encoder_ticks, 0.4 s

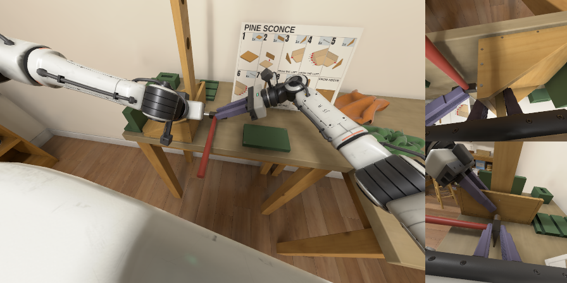R joints 68 4 -62 48 -68 69 -73, 548 143 46, -16 85 -50, 98 18 0, 21. L joints 107 53 -118 132 40 -76 -79, 510 234 54, 71 12 -70, -17 99 0, 29. Torso joints 291. Base. Head 20 52. Camera 140 23 413, 58 21 -79, 34 -94 0
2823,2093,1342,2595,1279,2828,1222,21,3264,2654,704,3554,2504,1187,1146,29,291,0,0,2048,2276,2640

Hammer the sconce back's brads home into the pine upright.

2818,2150,1357,2601,1297,2868,1196,0,3260,2674,695,3555,2493,1204,1135,0,291,0,0,2048,2275,2640
